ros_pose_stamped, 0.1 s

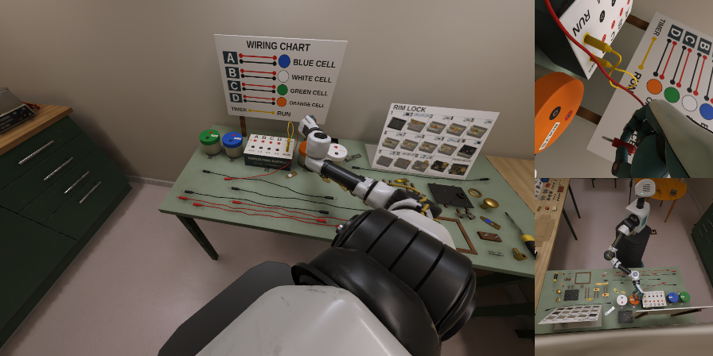R 455 -634 197, 19 -94 -29, 98 19 0, 0, tips 18 34 107, 19 53 109, 7 45 63, -10 43 56, -22 42 51. Base. Head -38 50. Camera 55 -54 657, 50 -39 -77, -61 -79 0
pose: {position: {x: 0.4550, y: -0.6335, z: 0.1968}, orientation: {x: 0.508, y: 0.620, z: -0.380, w: 0.461}}
gripper: {position: 0.0003}
thumb: {thumb_x: 0.0181, thumb_y: 0.0336, thumb_z: 0.1068}
index: {index_x: 0.0191, index_y: 0.0530, index_z: 0.1093}
middle: {middle_x: 0.0065, middle_y: 0.0448, middle_z: 0.0628}
ring: {ring_x: -0.0103, ring_y: 0.0431, ring_z: 0.0558}
little: {little_x: -0.0223, little_y: 0.0422, little_z: 0.0509}
base: {forward: 0.0000, left: 0.0000, turn_left: 0.000}
head: {pan: -0.662, tilt: 0.871}

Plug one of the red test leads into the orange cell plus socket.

pose: {position: {x: 0.4566, y: -0.6333, z: 0.1972}, orientation: {x: 0.503, y: 0.620, z: -0.379, w: 0.467}}
gripper: {position: 0.0000}
thumb: {thumb_x: 0.0191, thumb_y: 0.0494, thumb_z: 0.0967}
index: {index_x: 0.0232, index_y: 0.0330, index_z: 0.0940}
middle: {middle_x: 0.0065, middle_y: 0.0448, middle_z: 0.0627}
ring: {ring_x: -0.0106, ring_y: 0.0426, ring_z: 0.0557}
little: {little_x: -0.0217, little_y: 0.0417, little_z: 0.0509}
base: {forward: 0.0000, left: -0.0001, turn_left: 0.000}
